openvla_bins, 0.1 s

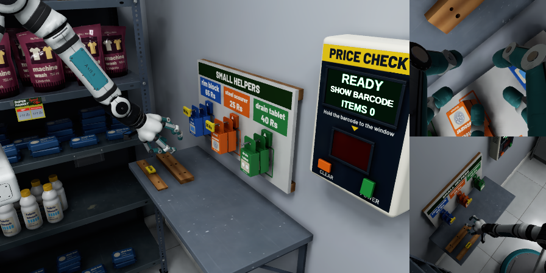R -124 18 1195, 59 45 67, 62 -79 -2, 64, tips 0 -40 146, 38 -13 146, 24 32 147, -24 32 146, -38 -12 146. Base. Camera 663, -3 -92 -40

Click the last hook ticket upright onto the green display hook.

121 132 135 121 123 139 103 128 128 128 128 128 128 128 128 128 128 128 128 128 128 128 128 128 128
